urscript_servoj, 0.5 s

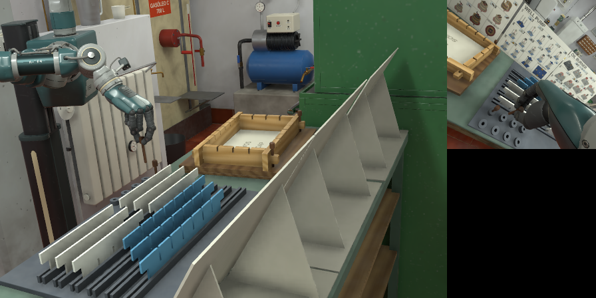R joints 63 113 -60 130 73 -59 49, 374 -425 154, 2 -1 -100, 93 -36 2, 5, tips 16 35 124, 23 53 125, 7 58 126, -10 41 57, -22 41 52. Torso joints 658. Base. Camera 719 -1637 551, -11 94 -34, 99 9 -7
servoj([1.0944, 1.9782, -1.0422, 2.2764, 1.2709, -1.0379, 0.8633])
rq_move(242)
set_thumb([0.016, 0.035, 0.124])
set_index([0.023, 0.053, 0.125])
set_middle([0.007, 0.058, 0.126])
set_ring([-0.010, 0.041, 0.057])
set_little([-0.022, 0.041, 0.052])
set_torso([0.658])
set_base([0.000, 0.000, 0.0000])

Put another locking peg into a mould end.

servoj([1.0784, 1.5616, -0.7783, 2.3232, 1.2208, -1.4248, 0.9905])
rq_move(255)
set_thumb([0.016, 0.050, 0.119])
set_index([0.023, 0.049, 0.124])
set_middle([0.006, 0.048, 0.121])
set_ring([-0.010, 0.044, 0.055])
set_little([-0.022, 0.042, 0.051])
set_base([0.000, 0.000, 0.0002])
